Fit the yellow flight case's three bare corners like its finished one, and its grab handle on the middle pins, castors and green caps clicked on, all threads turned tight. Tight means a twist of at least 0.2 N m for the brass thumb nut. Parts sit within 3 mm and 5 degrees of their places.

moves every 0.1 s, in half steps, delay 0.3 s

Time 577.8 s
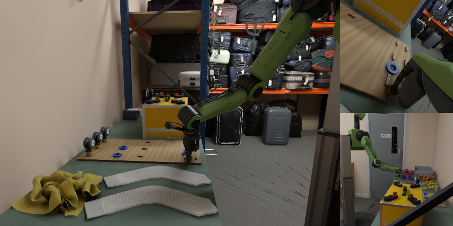C512 R520592458500600500525500597012t515526624i515563625m506544574r490540565e578519458

R500476500500488500500m500500497r500500497
R500456500500478500500m500500497r500500497
R500450500500474500500
R500458500500478500500m500500497r500501497
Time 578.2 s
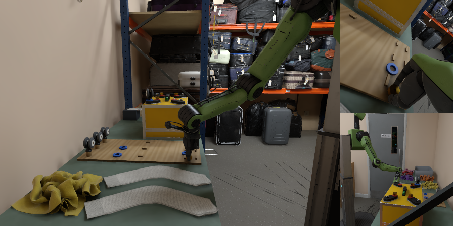C512 R520591458500600500523500597011t515527624i515562625m506544570r490540561e579519459

R500474498500486500500
Rm500500497
R500498500500498500500m500500497r500501499
hold
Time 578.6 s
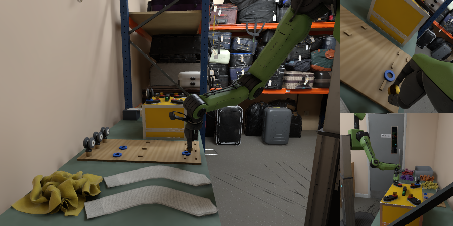C512 R520581458500600500506500600011t515527624i515562625m506544566r490541557e583519467

hold
hold
R488492500500498500500
R471482502500496500500
R447466506500492500500
